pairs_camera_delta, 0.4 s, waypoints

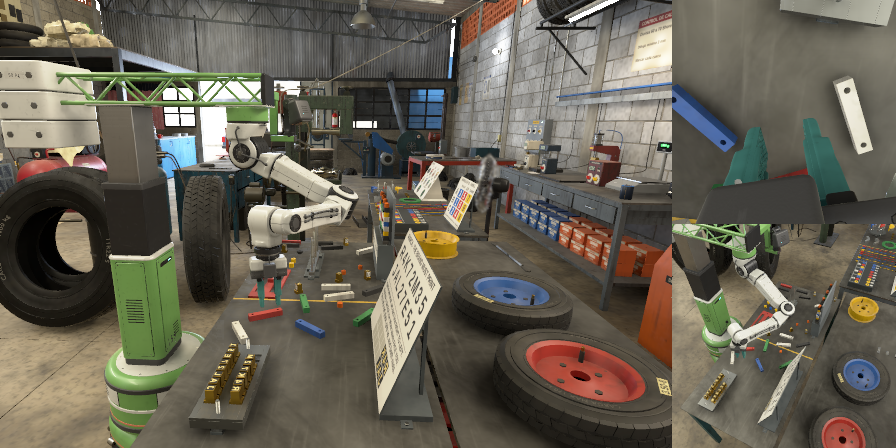R -181 209 1087, 2 98 18, -96 7 -27, 32. Base. Camera 588, 1 -97 -25

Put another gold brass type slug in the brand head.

position x=+44 y=-33 z=+142 rotation rx=-1.9 ry=-13.6 rz=-4.1 | base forward=+0 left=+0 turn_left=+0.0
